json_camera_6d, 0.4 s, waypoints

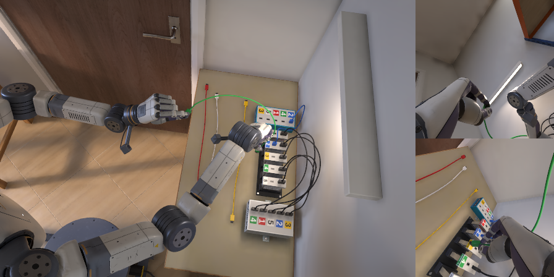R 184 28 1105, 37 59 71, 20 -80 56, 0, tips 16 40 124, 16 54 125, 7 44 69, -10 41 61, -22 40 55. L -69 -69 920, 98 1 18, -18 21 96, 0, tips 16 -36 124, 16 -55 126, 7 -45 62, -10 -44 56, -22 -42 51. Base. Camera 2000, 4 -40 -91
{"right": {"position": [0.184, 0.028, 1.105], "rotation": [-0.906, 0.066, 0.419, 0.202, -0.801, 0.563], "gripper": 0.000, "thumb": [0.016, 0.040, 0.124], "index": [0.016, 0.054, 0.125], "middle": [0.007, 0.044, 0.069], "ring": [-0.010, 0.041, 0.061], "little": [-0.022, 0.040, 0.055]}, "left": {"position": [-0.069, -0.069, 0.920], "rotation": [0.031, 0.979, -0.204, -0.179, 0.206, 0.962], "gripper": 0.000, "thumb": [0.016, -0.036, 0.124], "index": [0.016, -0.055, 0.126], "middle": [0.007, -0.045, 0.062], "ring": [-0.010, -0.044, 0.056], "little": [-0.022, -0.042, 0.051]}, "base": [0.000, 0.000, 0.000]}

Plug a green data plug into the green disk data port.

{"right": {"position": [0.204, 0.046, 1.100], "rotation": [-0.862, 0.100, 0.497, 0.170, -0.866, 0.469], "gripper": 0.000, "thumb": [0.015, 0.043, 0.122], "index": [0.017, 0.049, 0.123], "middle": [0.007, 0.044, 0.069], "ring": [-0.010, 0.041, 0.061], "little": [-0.021, 0.040, 0.055]}, "left": {"position": [-0.068, -0.071, 0.922], "rotation": [0.033, 0.979, -0.200, -0.184, 0.203, 0.962], "gripper": 0.000, "thumb": [0.016, -0.047, 0.121], "index": [0.018, -0.044, 0.122], "middle": [0.007, -0.045, 0.062], "ring": [-0.010, -0.043, 0.056], "little": [-0.022, -0.042, 0.051]}, "base": [0.000, 0.000, 0.000]}
